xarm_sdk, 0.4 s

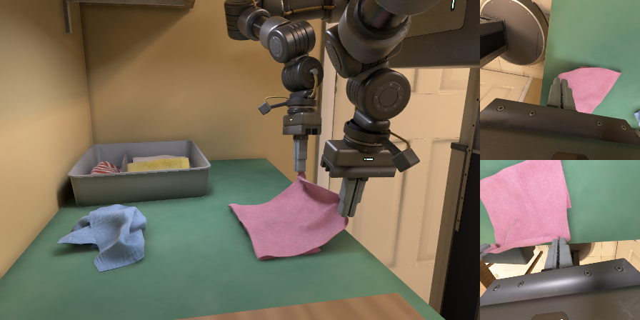R 354 -70 96, 4 17 -98, 9 -98 -17, 2. L 339 141 75, 5 -21 -98, 100 2 5, 2. Base. Camera 617 674 301, -16 -96 -24, -99 16 0
right.set_servo_cartesian([354.0, -70.4, 96.3, -170.4, -3.2, 4.5])
right.set_gripper_position(17)
left.set_servo_cartesian([339.4, 141.1, 75.0, 177.3, 11.9, 90.7])
left.set_gripper_position(14)
base.move(0.0, 0.0, 0.0)

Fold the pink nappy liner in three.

right.set_servo_cartesian([362.4, -71.6, 95.4, -170.1, -0.6, 5.0])
right.set_gripper_position(39)
left.set_servo_cartesian([345.8, 141.3, 75.8, 179.7, 11.8, 91.2])
left.set_gripper_position(1)
